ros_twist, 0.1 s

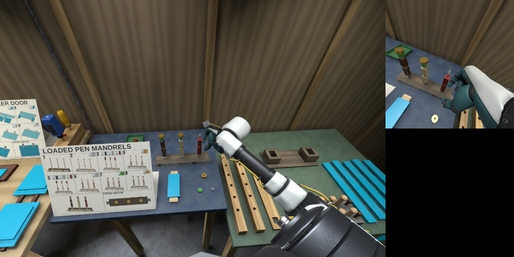R 480 -393 987, 18 32 -93, 87 -48 0, 18, tips 15 23 124, 15 70 126, 6 44 74, -10 40 66, -22 39 59. Base. Head -33 41. Camera 61 -52 1557, 63 -41 -66, -55 -84 0

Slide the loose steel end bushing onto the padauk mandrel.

twist: {linear: {x: -0.153, y: 0.037, z: -0.157}, angular: {x: 0.00, y: 0.00, z: 0.00}}
gripper: {position: 0.019}
thumb: {thumb_x: 0.000, thumb_y: 0.000, thumb_z: 0.000}
index: {index_x: 0.000, index_y: 0.000, index_z: 0.000}
middle: {middle_x: 0.000, middle_y: 0.000, middle_z: 0.000}
ring: {ring_x: 0.000, ring_y: 0.000, ring_z: 0.000}
little: {little_x: 0.000, little_y: 0.000, little_z: 0.000}
cmd_vel: {linear: {x: 0.000, y: 0.000}, angular: {z: 0.00}}
head: {pan: 0.00, tilt: 0.00}
